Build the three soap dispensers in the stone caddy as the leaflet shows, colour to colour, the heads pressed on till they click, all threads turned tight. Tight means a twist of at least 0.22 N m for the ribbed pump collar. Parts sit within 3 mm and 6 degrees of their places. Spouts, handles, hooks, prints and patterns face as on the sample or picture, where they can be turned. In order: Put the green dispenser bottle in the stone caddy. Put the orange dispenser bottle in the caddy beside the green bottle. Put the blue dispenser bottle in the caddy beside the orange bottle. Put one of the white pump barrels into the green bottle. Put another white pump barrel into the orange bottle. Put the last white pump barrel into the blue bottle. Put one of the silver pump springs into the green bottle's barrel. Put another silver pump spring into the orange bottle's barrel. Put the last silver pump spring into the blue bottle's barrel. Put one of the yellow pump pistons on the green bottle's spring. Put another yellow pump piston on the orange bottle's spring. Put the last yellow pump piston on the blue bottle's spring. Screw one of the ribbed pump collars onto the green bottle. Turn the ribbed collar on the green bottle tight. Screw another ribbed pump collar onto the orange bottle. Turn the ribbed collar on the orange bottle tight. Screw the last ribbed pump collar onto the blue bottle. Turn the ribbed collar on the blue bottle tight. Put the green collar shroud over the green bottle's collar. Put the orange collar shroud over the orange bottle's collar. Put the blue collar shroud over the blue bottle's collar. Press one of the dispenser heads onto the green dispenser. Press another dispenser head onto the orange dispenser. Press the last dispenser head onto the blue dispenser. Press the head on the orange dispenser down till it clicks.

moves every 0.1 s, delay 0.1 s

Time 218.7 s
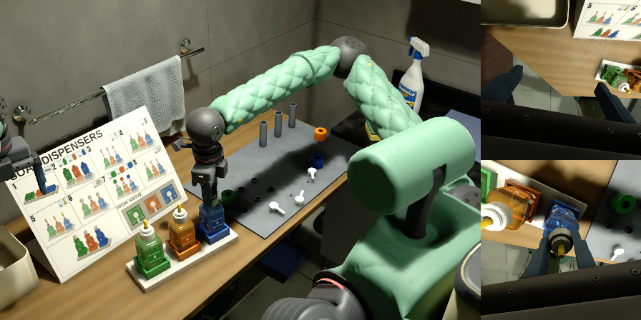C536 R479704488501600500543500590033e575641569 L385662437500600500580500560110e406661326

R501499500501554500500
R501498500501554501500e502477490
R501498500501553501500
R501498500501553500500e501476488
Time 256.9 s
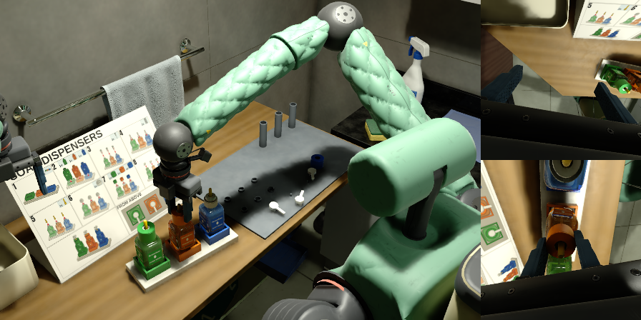C536 R461704474499600501582501442040e561612543 L385661437500600500580500560110e406661326

R501499500500500500500
hold
hold
hold
R502498500500500500500
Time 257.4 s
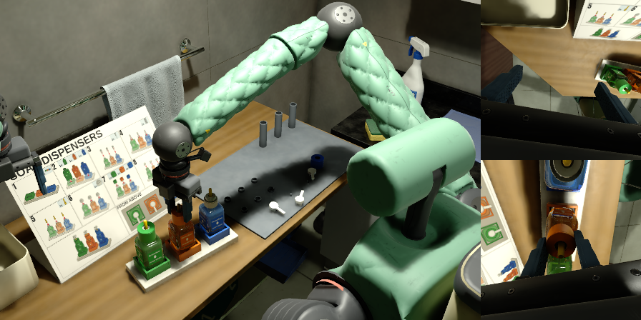C536 R461704474499600500581501442040e561612543 L385662437500600500580500560110e406661326

hold
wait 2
R502499499500500500519
hold
hold
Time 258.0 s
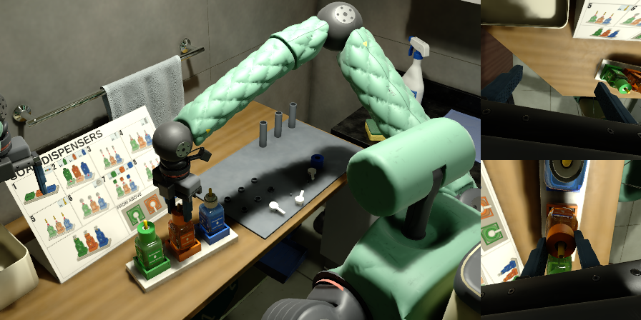C536 R461704474499600500582501442059e561612543 L385662437500600500580500560110e406661326

R501499500
R501498500
R501494500501499501500
R503487501
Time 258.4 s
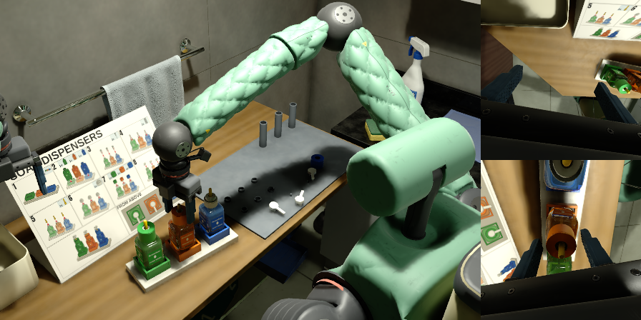C536 R461704474499600501582501443059e561611543 L385662437500600500580500560110e406661326

R508474506
R515466513500498500500
R528471525500496500500e531497516
R539482536500495500500e541502524
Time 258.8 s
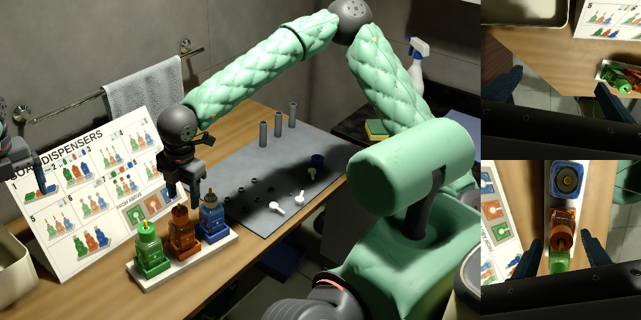C536 R467693480499600501584502445059e572608546 L385662437500600500580500560110e406661326

R544494541500494500500e545509529
R544503541500494499500e543515530
R544510542500494499500e544518529
R544512541500494499500e545519527
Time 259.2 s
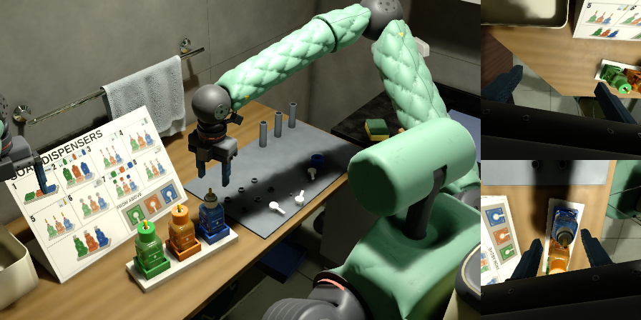C536 R486693498499600501588501453059e594612559 L385661438500600500580500561110e406661326

R544512540500494500500e546521525
R544512540500494500500e547522523
R545513541500494500500e549525521
R545512541500494499500e549525518
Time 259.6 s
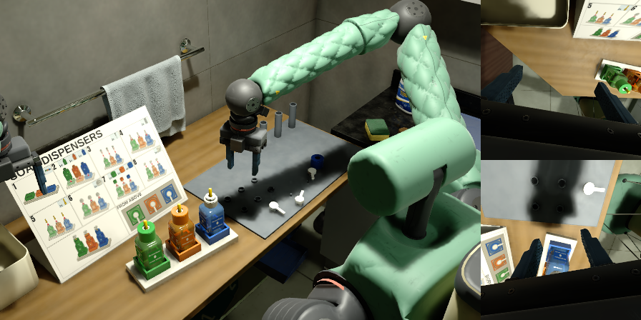C536 R504699515499600500592501461059e617621569 L385661437500600500580500560110e406661326

R544512541501494499500e550526515
R543512541501494500500e549526511
R544513541500494500500e552528509
R545513541500494499500e552527506
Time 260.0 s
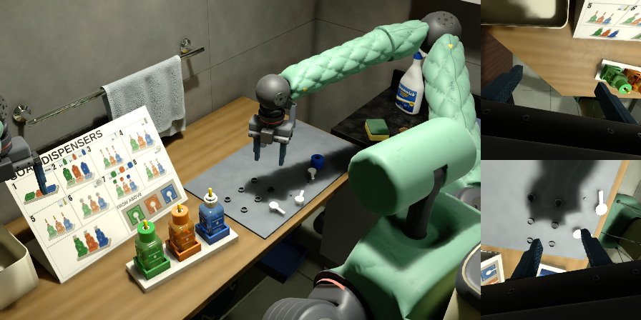C536 R523705533499600500595501470059e642632573 L385662437500600500580500561110e406662326

R543512540500494499500e548527503
R543512541500494500500e549531501
R544512540500494500500e549530498
R544513540501494499500e546528495
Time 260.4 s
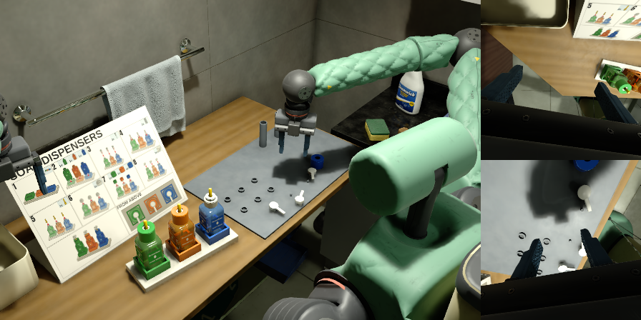C536 R541711550499600500598501478059e666645573 L385662437500600500580500561110e406662326

R542515538501494499500e542528494
R537518535500495500500e537527493
R528521526500496500500
R517522516
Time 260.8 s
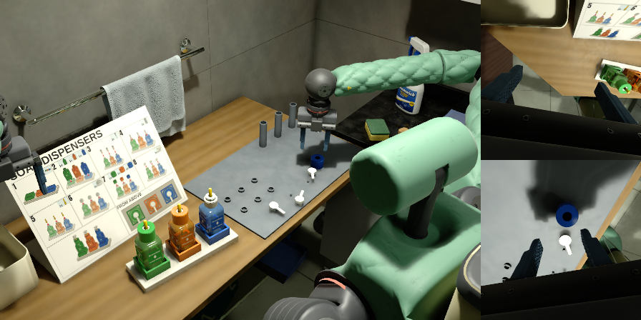C536 R556719565499600500599501486059e683656569 L385661437500600500580500561110e406662326

R508518507
R503512502
R501505500
hold
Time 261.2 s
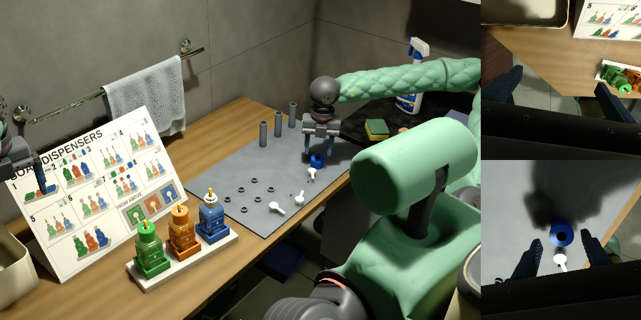C536 R558725567500600500599500487059e685659570 L385662437500600500580500560110e406662326

R501499499
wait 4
R501499499
hold
hold
R501500500
R501505499500499500500
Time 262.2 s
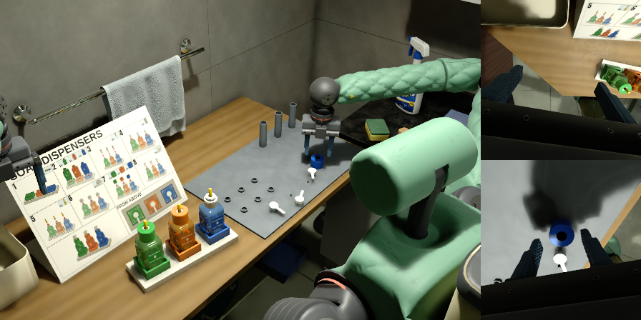C536 R558725566500600500599500486059e684659570 L385662437500600500580500560110e406662326

R502510499
R502512499
R501512499
R501511499
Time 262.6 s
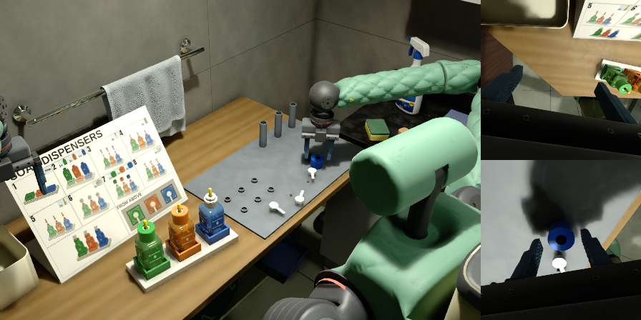C536 R558730566500600500599500487059e684661570 L385662437500600500580500561110e406662326

R501508500
R502504500
Re496496501
hold
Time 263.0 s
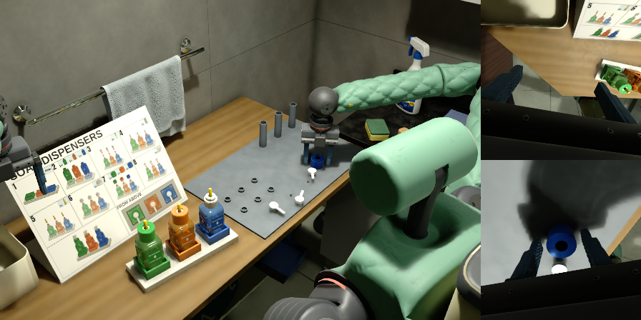C536 R558733566500600500599500487059e684662570 L385662437500600500580500560110e406662326

hold
R501499500500500500493
hold
hold
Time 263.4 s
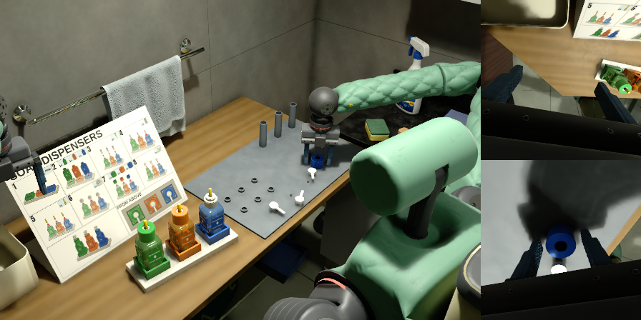C536 R558733566500600500599500487057e684661570 L385662437500600500580500560110e406662326

hold
R501499500500500500493
hold
R501499500500500500493
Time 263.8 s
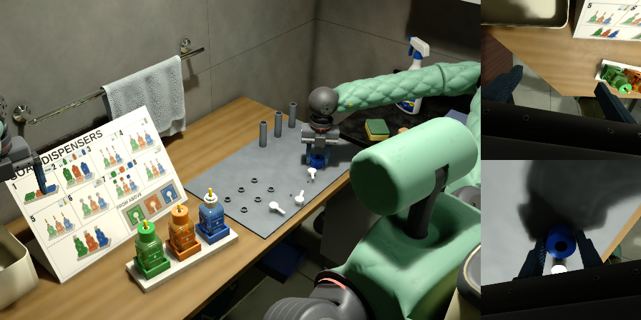C536 R558733566500600500599500487045e684661571 L385662437500600500580500560110e406662326

hold
R501499499500500500493
hold
R501498500
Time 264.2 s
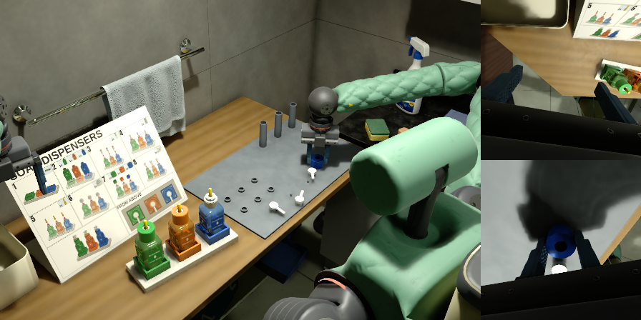C536 R558733566500600500599500487040e683661571 L385662437500600500580500560110e406662326

R501493500
R500485498
R494475492500499500500
R485467484500497500500
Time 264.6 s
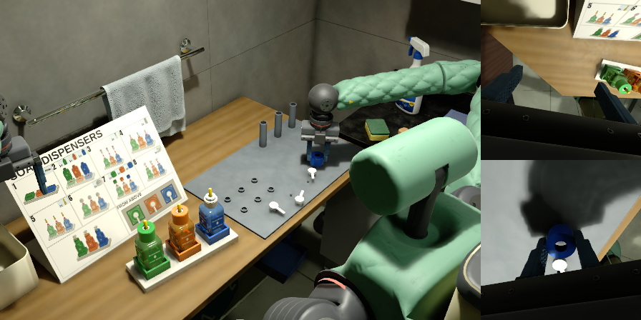C536 R557727565500600500599500488040e683659571 L385661437500600500580500561110e406662326

R474466474500495500500e468476508
R467471465500494500500e457471509
R462475460500493500500e450470509
R461478460500493501500e448472507
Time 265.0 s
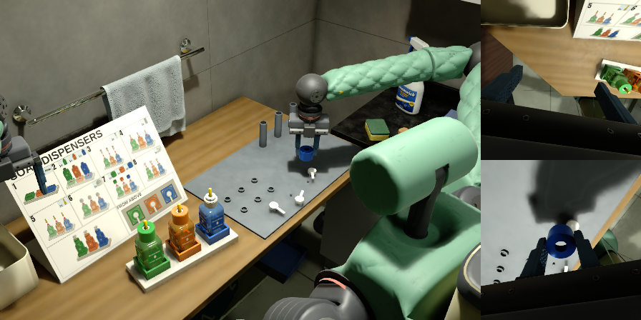C536 R543714551501600501600499496040e667647573 L385662437500600500580500561110e406662326

R460478459499492501500e445474506
R461479459499492501500e443475503
R460480459500493500500e441475501
R460480459500493500500e441478499
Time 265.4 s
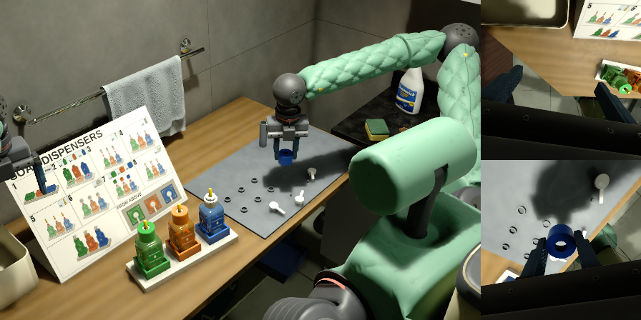C536 R526706534500600501600500508040e644635574 L385662437500600500580500560110e406662326

R460479459500493501500e442480496
R460479459499492501500e443480493
R462479460499492501500e443482490
R461479460500493501500e442483488
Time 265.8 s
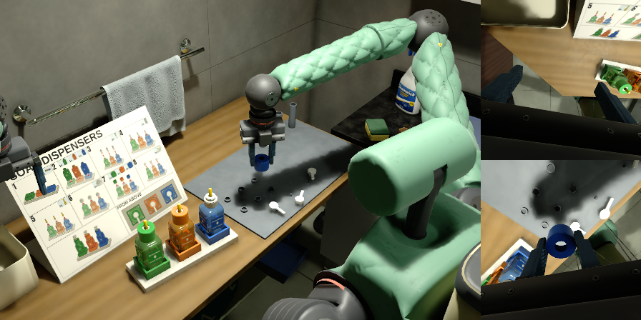C536 R508697516500600500598500519040e620625571 L385662437500600500580500560110e406662326

R461479459500493500500e442485486
R461480460500492500500e443487484
R463481462500493501500e447490483
R465482463500494501500e450492482
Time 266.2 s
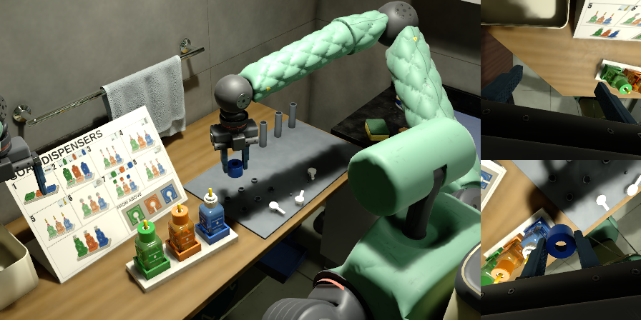C536 R490689499500600501596500529040e598618564 L385662437500600500580500560110e406661326

R470488468499494501500e455495483
R476495475499495501500
R487503486
R496507495500499500500
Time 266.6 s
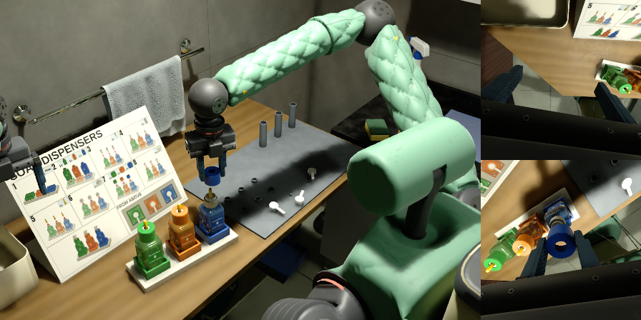C536 R479687488500600500593500535040e584616558 L385662437500600500580500560110e406661326

R501505499
hold
hold
hold
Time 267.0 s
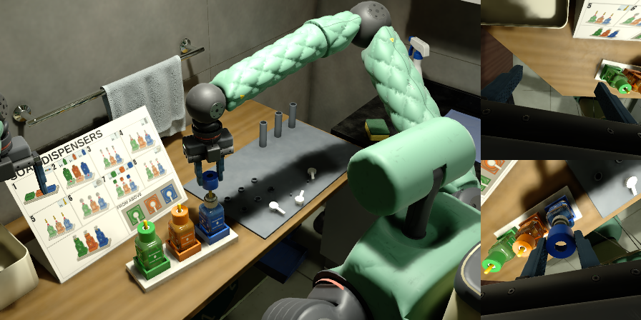C536 R479689488500600500593500536040e583617559 L385661437500600500580500560110e406661326

R500502500
R500506500501500501500
R501512500
R502516500500501501500
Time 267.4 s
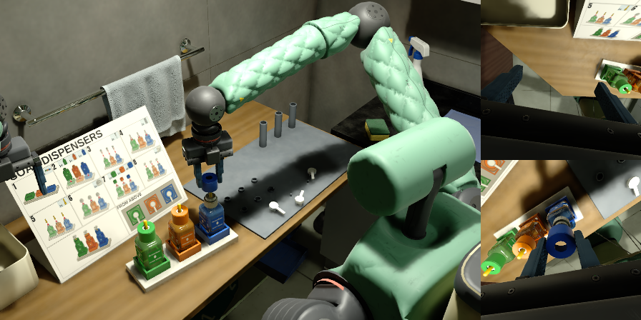C536 R479692488499600501593500536040e582618559 L385662437500600500580500561110e406661326

R502516500500508500500e492505500
R501512500500515500500e493499496
R501508499500518500500e494496495
R502506499500519501500e495496495
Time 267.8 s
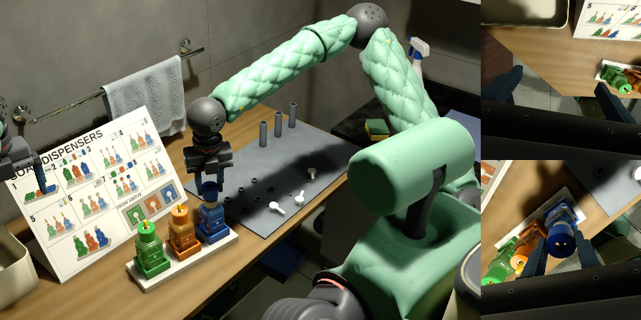C536 R479698488500600501598500518040e581617558 L385662437500600500580500560110e406661326

R502504500500518501500e496495495
R502502500500518500500e496496495
R501501500500519500500
R500501500500518500500
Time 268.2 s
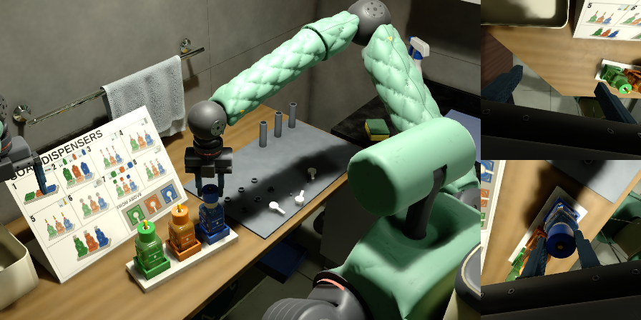C536 R479699488499600501600501491040e582613555 L385662437500600500580500560110e406661326

R501501500500511500500
R501501500
R501501500500500501500
hold
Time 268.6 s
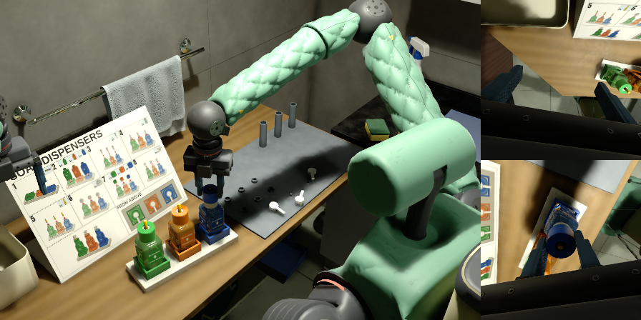C536 R479700488500600501598500481040e582612555 L385662437500600500580500560110e406661326

hold
R501499500e495501499
R501497500e496500499
R502497500e496501499
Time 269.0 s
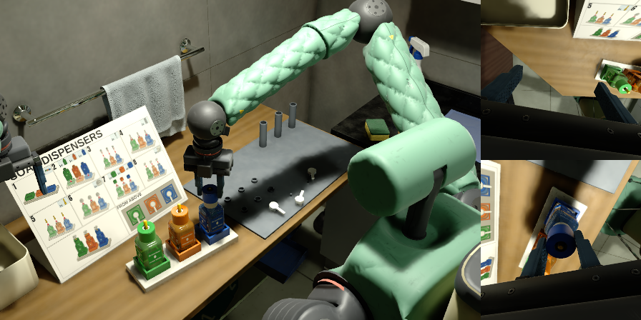C536 R479699488499600501598501481040e582612554 L385662437500600500580500560110e406661326

R503498500500501500500
R503500500500506500500
R502500499500510500500
R501501499500513500500
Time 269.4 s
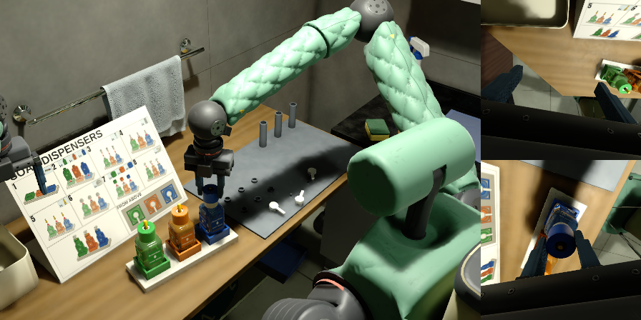C536 R479700488499600501596501473040e582610554 L385661437500600500580500560110e406661326

R501501500500514500500
R502501500500513501500
R502501500500512501500e496496495
R502501500500508500500
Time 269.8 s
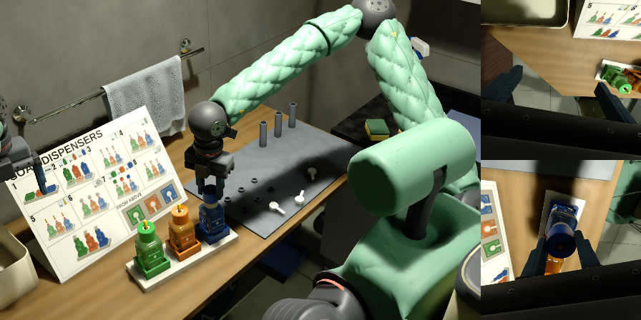C536 R479700488499600501589502455040e583608551 L385662437500600500580500561110e406661326

hold
hold
R501501500500501500500
R501503500500506500500
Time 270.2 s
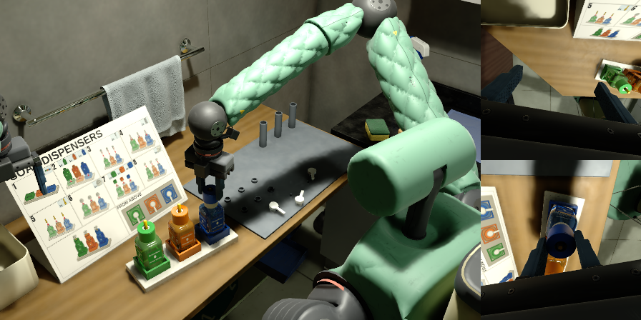C536 R479700488499600501588501452040e583607551 L385662437500600500580500560110e406661326

R502505500500512500500
R502507500500514500500
R501508500500512500500
R501508500500511500500e492498495
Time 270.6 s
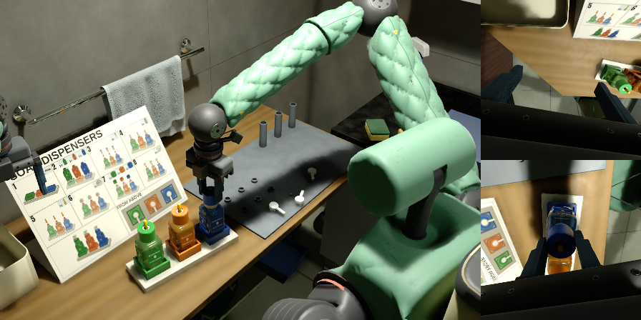C536 R479702488499600501578501438040e582605549 L385662437500600500580500561110e406661326

R502507500500511500500e493498494
R502507500500513500500e493498495
R501508500500515501500e492497494
R501506500500511501500e492498495
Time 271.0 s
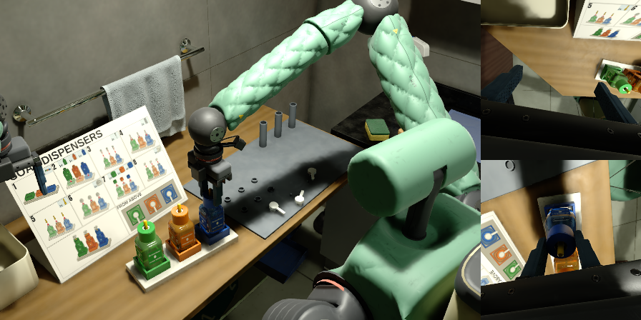C536 R479704488499600501565501424040e582602546 L385661437500600500580500560110e406661326

R502503500500505500500
hold
hold
R501499500
hold
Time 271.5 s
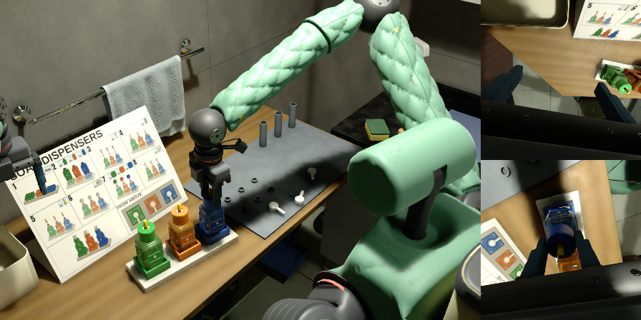C536 R479704488499600501561501421040e582601545 L385662437500600500580500560110e406661326

hold
hold
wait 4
R502499500500500500515
hold
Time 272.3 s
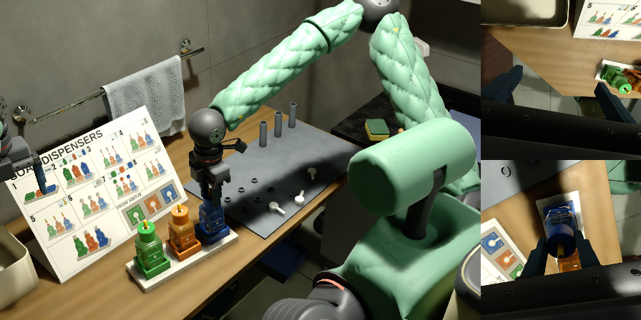C536 R479704488500600501561501421040e582601545 L385662437500600500580500560110e406661326

hold
hold
R501498499
R501494499
R502490501
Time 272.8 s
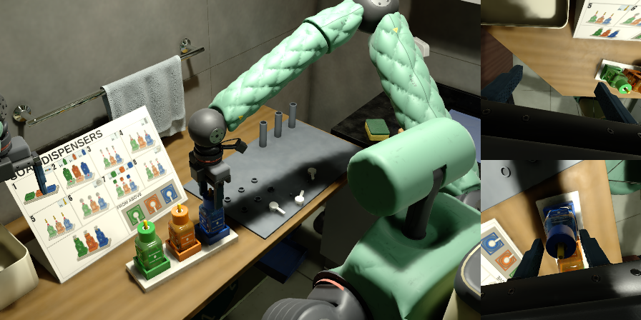C536 R479704488500600501561501421055e582601545 L385662437500600500580500560110e406661326

R507479505500498501500
R514468511500496501500
R528472522500492500500e533503515
R540487534500488499500e543511524
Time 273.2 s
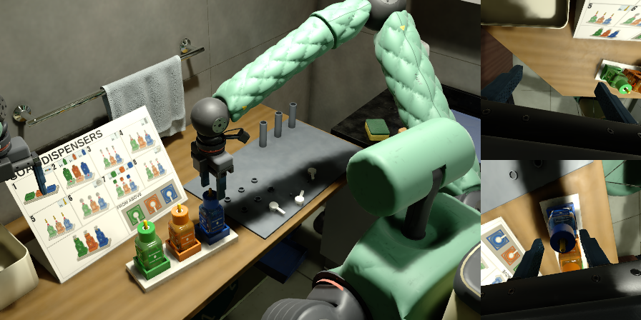C536 R483695492499600501565501424055e593600549 L385662437500600500580500560110e406661326

R545502540500486500500e545520529
R545512540500485500500e544525529
R544518538500485499500e542528527
R544520538500485499500e544531526
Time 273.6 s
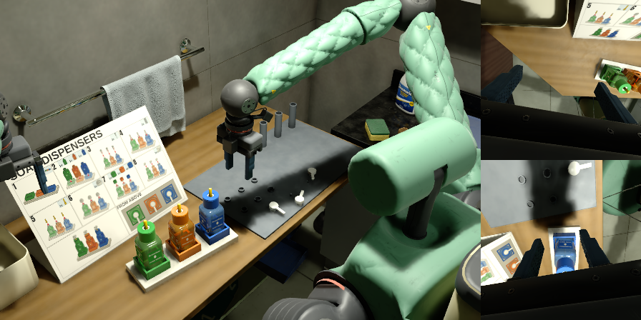C536 R502697508499600500579501439055e616610561 L385661438500600500580500560110e406661326

R544520538501486500500e545531523
R544520538501486500500e547532520
R545521538500486499500e548533516
R545522539500486499500e549535513
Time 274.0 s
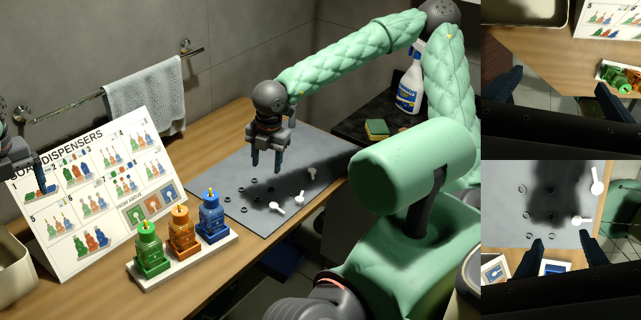C536 R520706525499600500591501458055e639623569 L385661437500600500580500561110e406662326

R543520538500486500500e549534510
R544520539501486500500e550535507
R542520537501486500500e547534503
R541521535500487499500e544534501
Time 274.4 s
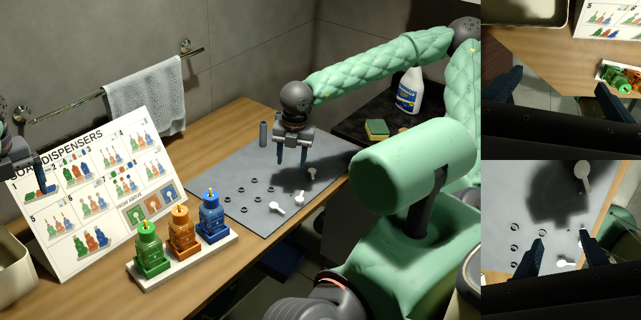C536 R539715541499600500597501478055e663638571 L385661437500600500580500561110e406662326

R535521530500489499500e535529499
R526520522501492500500
R515516513501495500500
R507512505
